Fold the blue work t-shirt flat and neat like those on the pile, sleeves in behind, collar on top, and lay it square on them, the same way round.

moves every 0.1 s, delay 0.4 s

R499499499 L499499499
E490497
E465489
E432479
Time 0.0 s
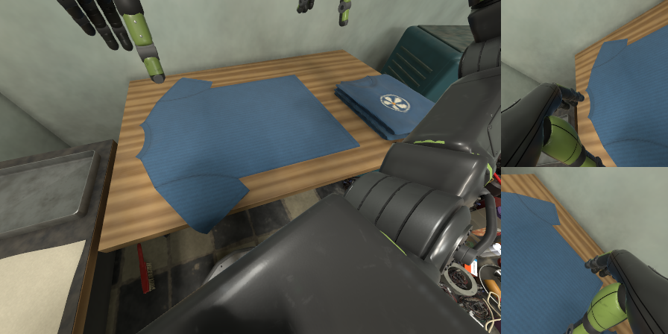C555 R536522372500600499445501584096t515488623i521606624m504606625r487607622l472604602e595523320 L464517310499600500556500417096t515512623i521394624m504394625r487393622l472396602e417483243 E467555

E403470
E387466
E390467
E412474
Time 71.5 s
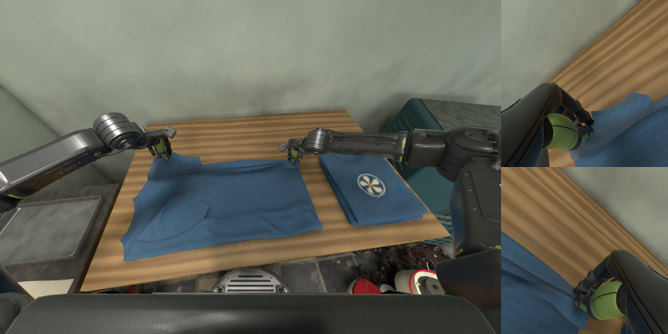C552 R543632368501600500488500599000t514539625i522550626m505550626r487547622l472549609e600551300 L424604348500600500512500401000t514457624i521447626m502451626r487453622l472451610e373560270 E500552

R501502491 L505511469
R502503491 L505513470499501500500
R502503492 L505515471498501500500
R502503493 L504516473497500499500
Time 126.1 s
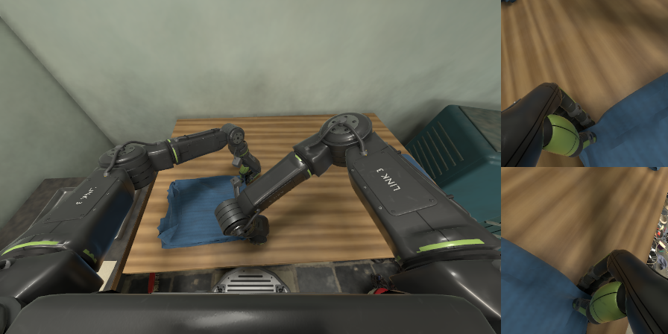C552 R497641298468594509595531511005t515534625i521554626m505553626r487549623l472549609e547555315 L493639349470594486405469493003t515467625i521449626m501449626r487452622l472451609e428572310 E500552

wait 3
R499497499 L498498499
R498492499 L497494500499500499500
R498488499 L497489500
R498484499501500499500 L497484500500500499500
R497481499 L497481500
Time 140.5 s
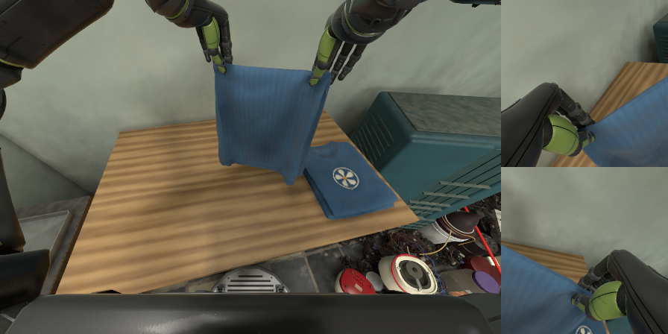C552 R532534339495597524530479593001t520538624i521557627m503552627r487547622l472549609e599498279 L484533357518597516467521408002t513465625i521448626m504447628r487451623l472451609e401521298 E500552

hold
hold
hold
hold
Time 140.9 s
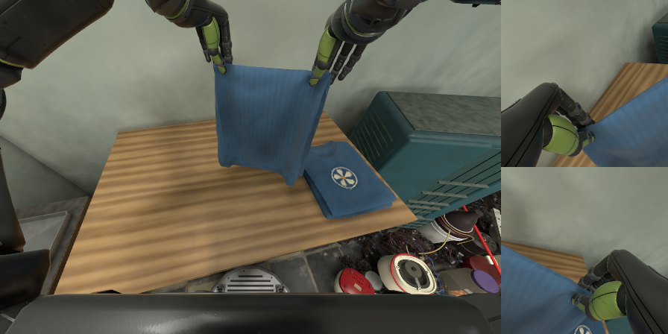C552 R532534339495597524530479593001t520538624i521557627m503552627r487547622l472549609e599498279 L484533357518597516467521408002t513465625i521448626m504447628r487451623l472451609e401521298 E500552

hold
hold
hold
hold
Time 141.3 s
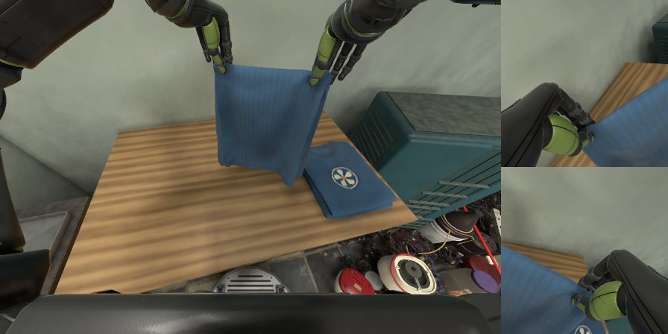C552 R532534339495597524530479593001t520538624i521557627m503552627r487547622l472549609e600498279 L484533357518597516467521408002t513465625i521448626m504447628r487451623l472451609e401521298 E500552

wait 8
E493500
E471500
E443500
E425500
E428500
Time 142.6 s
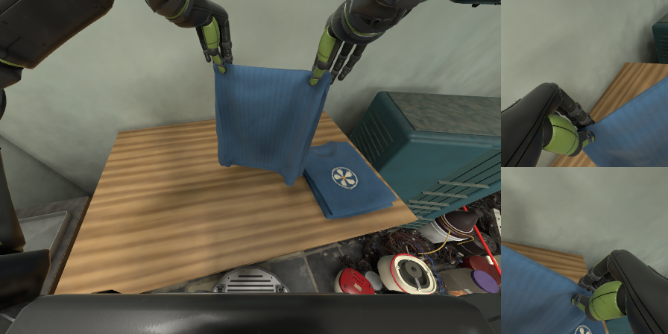C552 R532534339495597524530479593001t520538624i521557627m503552627r487547622l472549609e599498279 L483533357518597516467521408002t513465625i521448626m504447628r487451623l472451609e401521298 E500552

E452500
hold
hold
hold
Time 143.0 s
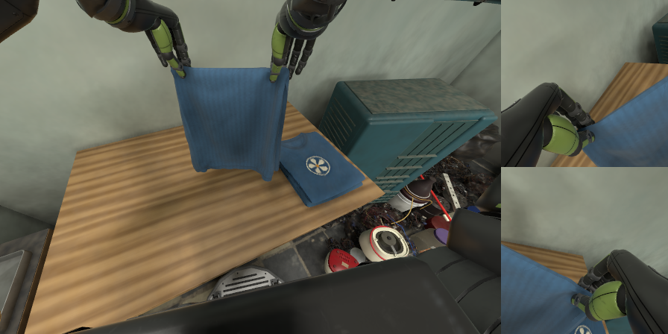C552 R507534344489597522508479597001t520538624i521557627m503552627r487547622l472549609e586498300 L456533350514597519489521403002t513465625i521448626m504447628r487451623l472451609e389521274 E487552

hold
hold
hold
B500500498
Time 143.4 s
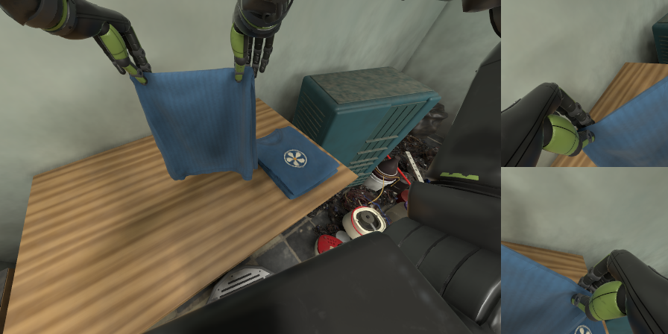C552 R493534344487597520496479598001t520538624i521557627m503552627r487547622l472549609e577498311 L441533344512597521501521402002t513465625i521448626m504447628r487451623l472451609e384521261 E480552

B502502488
B506505471
B510507454
B512508443
B513509441
B512508446
B509506457
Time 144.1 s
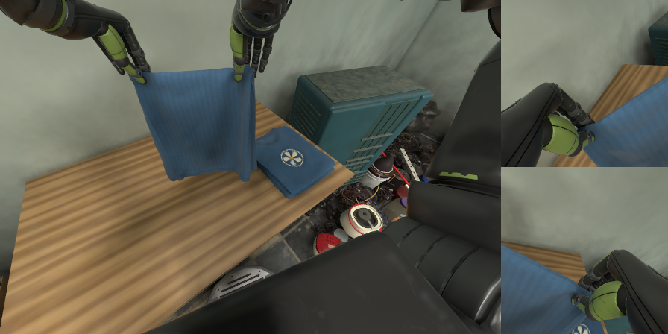C552 R493534345487597521496479598001t520538624i521557627m503552627r487547622l472549609e577498311 L441533344512597521501521402002t513465625i521448626m504447628r487451623l472451609e384521261 E480552

B505504474
hold
hold
hold
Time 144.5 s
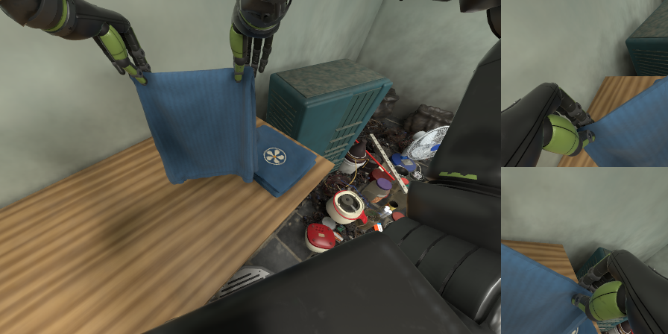C552 R493535345487597520496479598001t520538624i521557627m503552627r487547622l472549609e577498310 L441533344512597521501521402002t514465625i521448626m504447628r487451623l472451609e385521260 E480552

hold
hold
hold
hold
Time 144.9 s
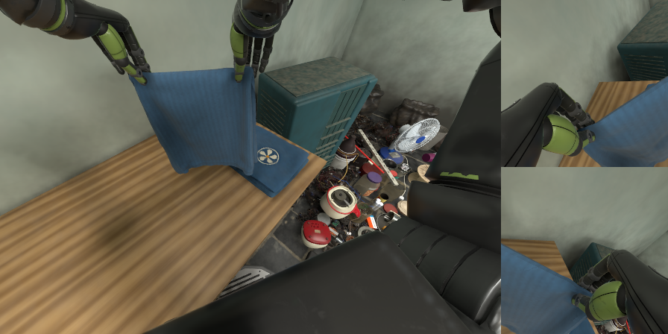C552 R493534344487597521496479598001t519538624i521557627m503552627r487547622l472549609e577498310 L441533344512597521501521402002t514465625i521448626m504447628r487451623l472451609e384521260 E480552

hold
hold
hold
L500499499
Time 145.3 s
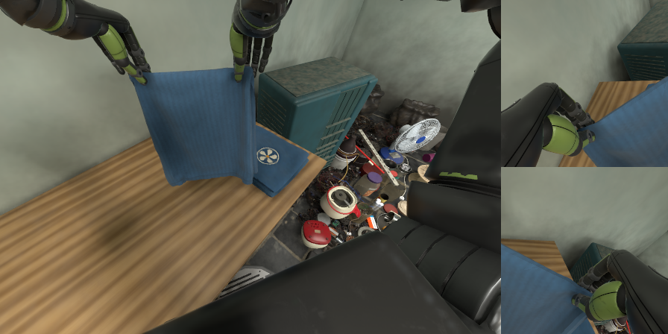C552 R493534345487597520496479598001t519538624i521557627m503552627r487547622l472549609e577498311 L441533344512597521501521402002t514465625i521448626m504447628r487451623l472451609e384521260 E480552

hold
hold
R500499499
hold
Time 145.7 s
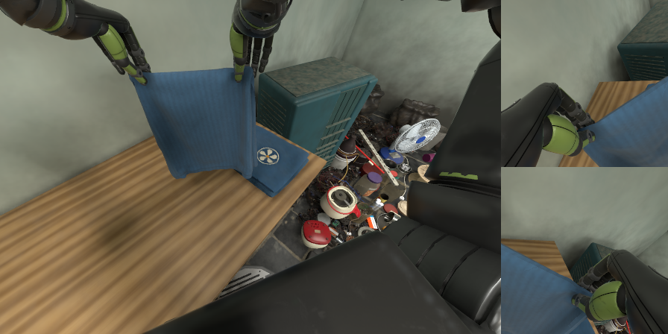C552 R493534344487597520496479598001t519538624i521557627m503552627r487547622l472549609e577498311 L441533344512597521501521402002t514465625i521448626m504447628r487451623l472451609e384521260 E480552

hold
hold
hold
hold
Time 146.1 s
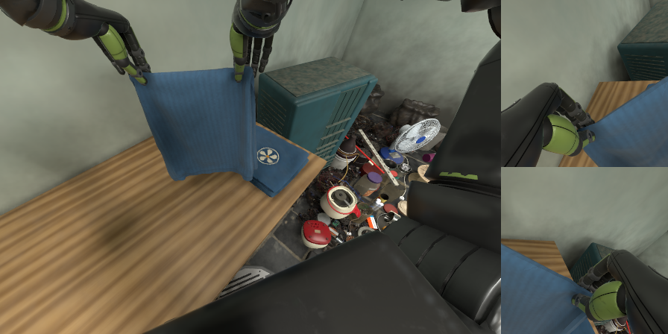C552 R493534345487597520496479598001t519538624i521557627m503552627r487547622l472549609e577498311 L441533344512597521501521402002t514465625i521448626m504447628r487451623l472451609e384521260 E480552

hold
hold
hold
hold
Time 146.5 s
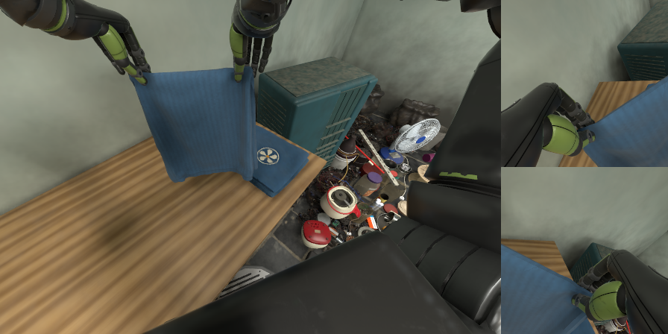C552 R493534345487597520496479598001t519538624i521557627m503552627r487547622l472549609e577498311 L441533344512597521501521402002t514465625i521448626m504447628r487451623l472451609e384521260 E480552

hold
hold
hold
hold
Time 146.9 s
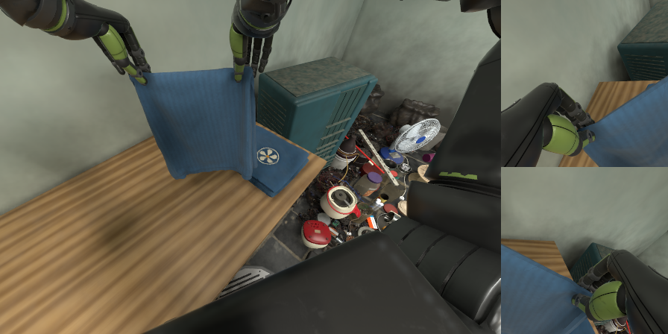C552 R493534345487597520496479598001t519538624i521557627m503552627r487547622l472549609e577498311 L441533344512597521501521402002t514465625i521448626m504447628r487451623l472451609e384521260 E480552

hold
hold
hold
hold
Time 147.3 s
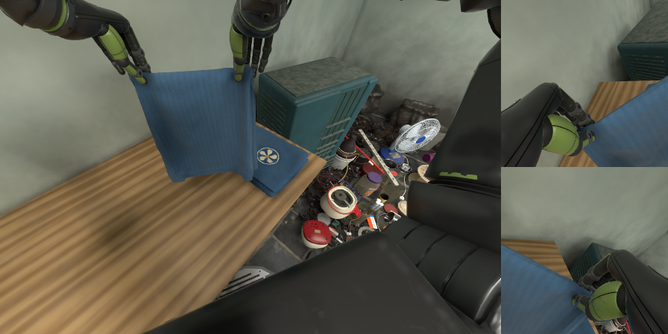C552 R493534345487597520496479598001t519538624i521557627m503552627r487547622l472549609e577498311 L441533344512597521501521402002t514465625i521448626m504447628r487451623l472451609e384521260 E480552

hold
hold
hold
hold
hold
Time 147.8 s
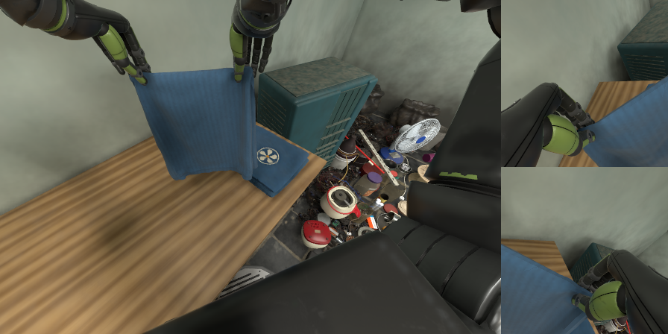C552 R493534345487597520496479598001t519538624i521557627m503552627r487547622l472549609e577498311 L441533344512597521501521402002t514465625i521448626m504447628r487451623l472451609e384521260 E480552

R501499503501499500500 L501498502501499500500
R501498508501498500500 L501498505
R502498511502498500500 L502498507502498500500
R502498513503498500500 L502499508503498500500
R502498515503497500500 L502498508503497501500
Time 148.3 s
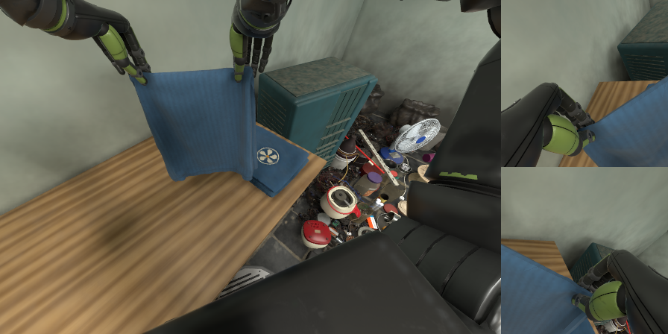C552 R493534345487597521496479598001t519538624i521557627m503552627r487547622l472549609e577498311 L441533344512597521501521402002t514465625i521448626m504447628r487451623l472451609e384521260 E480552

R502498516503497500500 L502498509503497501500
R502498517504497501500 L502498510504496500500
R501498519504497501500 L502498511505496500500i496530484
R501498521504496501500 L502498512505496500500
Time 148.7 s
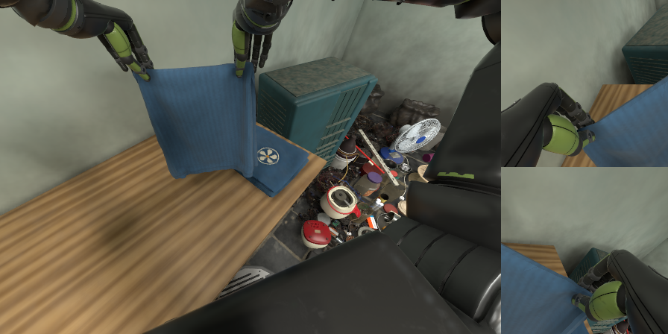C552 R493534350486596523492476597001t519538624i521557627m503552627r487547622l472549609e578500312 L442533348511596525504524403002t514465625i521448626m504447628r487451623l472451609e385521262 E480552

R501498522505496501500 L502498513505495500500
R502498523506496501500 L503499514505495501500
R502498524506495501500 L504499514505495501500
R502498525506495501500 L503499514506494501500
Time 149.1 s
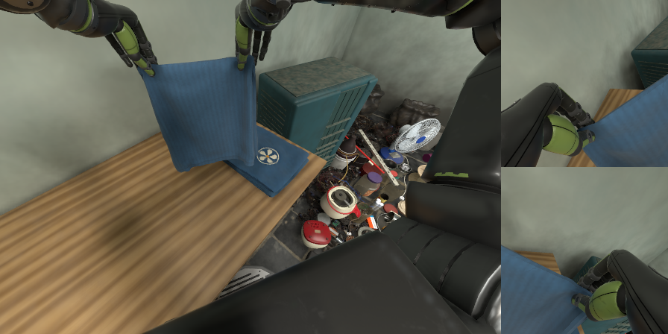C552 R494534359484595527488471595001t520538624i521557627m503552627r487547622l472549609e580503313 L443532353509595531509530405002t514465625i522448626m504447628r487451623l472451609e387521265 E480552

R501498526506495501500e503508503 L504498514506494501500
R500498527506495502500e503508503 L504499515506494502500
R500498527506494502500 L503499515507494502500
R501498527507494502500 L504499515507494502500e512498510
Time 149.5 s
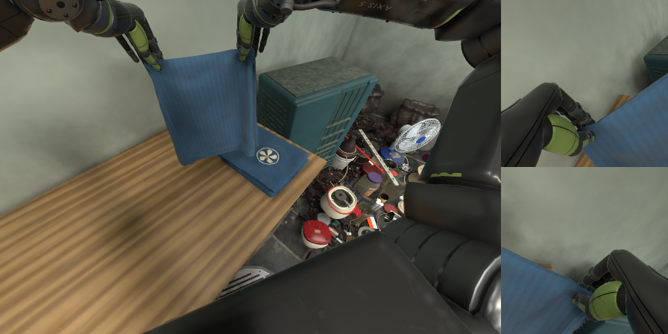C552 R494533370481592533481463591001t520539624i521557627m503553627r487547622l472549609e583507315 L444532360506592538516537408002t514464625i522448626m504447628r487451623l472451609e391521268 E480552

R500498527507494502500 L504499515507493502500
R500498527507494502500 L505498515507493502500
R500499528507494503500 L505499515507493502500
R499498527507494503500 L504499514508493502500
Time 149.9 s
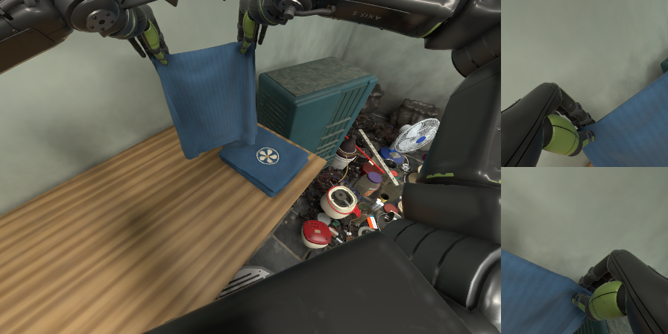C552 R494533383476589539475455586001t520539624i521558627m503552627r487547622l472549609e584511316 L445532368500589546523545414002t513464625i522448626m504446628r487451623l472451609e395521272 E480552

R499499526507493503500i497467484 L504500514508493503500
R498499525508493503500 L504500513507493503500
R499500526508494504500 L505500513507493503500
R498501525507494504500t501542474 L506502513507493503500
